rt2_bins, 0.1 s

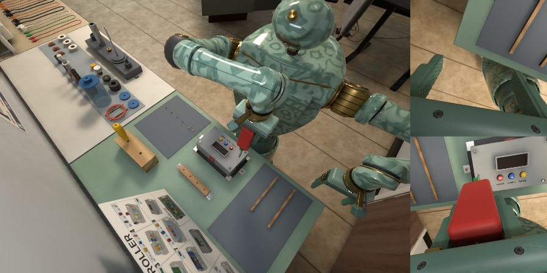R 412 17 1113, 0 0 -100, -10 -99 0, 42. L 375 334 986, 0 1 -100, 0 -100 -1, 90. Base. Camera 735 71 1616, -42 -28 -86, -56 83 0

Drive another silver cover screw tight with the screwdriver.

0 137 126 126 128 129 127 181 128 128 128 128 128 128 46 128 128 128
